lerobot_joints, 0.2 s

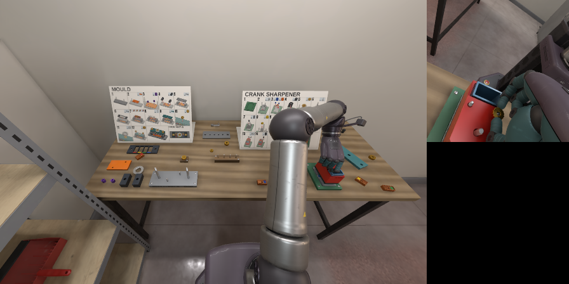R joints 9 52 -47 66 7 101 138, 425 -328 870, -3 -9 -100, -99 12 2, 6, tips 17 32 106, 18 61 107, 6 45 63, -10 42 56, -22 42 51. Torso joints 528. Base. Head 0 45. Camera 24 153 1417, 71 0 -71, 0 -100 0
{"j1.pos": 8.7, "j2.pos": 52.3, "j3.pos": -46.6, "j4.pos": 65.5, "j5.pos": 6.8, "j6.pos": 100.8, "j7.pos": 138.0, "grip.pos": 6, "thumb_x.pos": 17.0, "thumb_y.pos": 32.2, "thumb_z.pos": 106.1, "index_x.pos": 18.1, "index_y.pos": 61.4, "index_z.pos": 107.2, "middle_x.pos": 6.3, "middle_y.pos": 44.7, "middle_z.pos": 63.2, "ring_x.pos": -9.9, "ring_y.pos": 42.4, "ring_z.pos": 56.4, "little_x.pos": -21.8, "little_y.pos": 41.8, "little_z.pos": 51.1, "t1.pos": 528.5, "forward.pos": 0.0, "left.pos": 0.0, "turn_left.pos": 0.0, "pan.pos": 0.1, "tilt.pos": 44.8}

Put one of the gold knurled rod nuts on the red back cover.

{"j1.pos": 2.8, "j2.pos": 46.4, "j3.pos": -44.6, "j4.pos": 75.5, "j5.pos": -5.5, "j6.pos": 86.4, "j7.pos": 121.9, "grip.pos": 8, "thumb_x.pos": 17.0, "thumb_y.pos": 29.7, "thumb_z.pos": 106.6, "index_x.pos": 18.0, "index_y.pos": 63.3, "index_z.pos": 107.2, "middle_x.pos": 6.2, "middle_y.pos": 44.8, "middle_z.pos": 63.6, "ring_x.pos": -10.1, "ring_y.pos": 42.8, "ring_z.pos": 57.1, "little_x.pos": -21.4, "little_y.pos": 41.9, "little_z.pos": 51.1, "t1.pos": 528.0, "forward.pos": 0.0, "left.pos": -0.2, "turn_left.pos": 0.0, "pan.pos": 0.1, "tilt.pos": 44.8}
